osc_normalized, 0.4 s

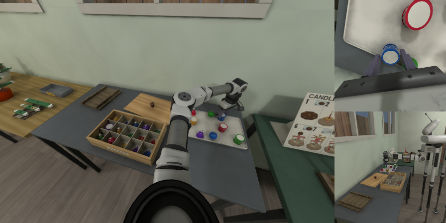R 800 -327 42, 1 2 -100, -52 86 1, 53. Base. Camera 252 6 582, 71 5 -70, 8 -100 0

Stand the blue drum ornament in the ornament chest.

[0.000, 0.000, 0.000, 0.000, 0.000, 0.000, 0.07, 0.000, 0.000, 0.000]
